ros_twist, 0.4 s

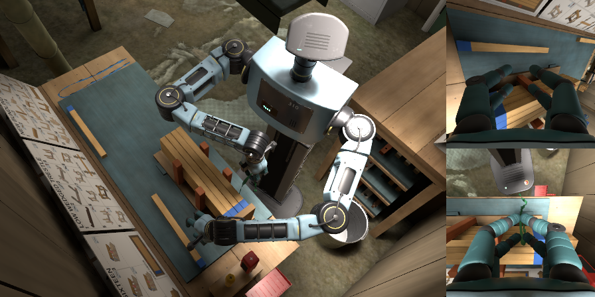R 274 25 244, -11 2 -99, 22 98 0, 0, tips 18 -7 131, 19 7 130, -19 11 130, -19 -6 128. L 544 -8 208, -3 -51 -86, -14 -85 51, 26, tips 19 21 131, 19 -21 131, -19 -21 131, -19 21 131. Base. Camera 829 253 1414, -42 -27 -87, -62 78 5

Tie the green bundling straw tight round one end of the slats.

right_twist: {linear: {x: -0.078, y: 0.015, z: -0.067}, angular: {x: 0.01, y: 0.00, z: 0.00}}
right_gripper: {position: 0.000}
right_thumb: {thumb_x: 0.000, thumb_y: 0.000, thumb_z: 0.000}
right_index: {index_x: 0.000, index_y: 0.000, index_z: 0.000}
right_middle: {middle_x: 0.000, middle_y: 0.000, middle_z: 0.000}
right_ring: {ring_x: 0.000, ring_y: 0.000, ring_z: 0.000}
left_twist: {linear: {x: -0.005, y: -0.016, z: -0.125}, angular: {x: -0.03, y: 0.03, z: -0.07}}
left_gripper: {position: 0.026}
left_thumb: {thumb_x: 0.000, thumb_y: 0.000, thumb_z: 0.000}
left_index: {index_x: 0.000, index_y: 0.000, index_z: 0.000}
left_middle: {middle_x: 0.000, middle_y: 0.000, middle_z: 0.000}
left_ring: {ring_x: 0.000, ring_y: 0.000, ring_z: 0.000}
cmd_vel: {linear: {x: 0.000, y: 0.000}, angular: {z: 0.000}}
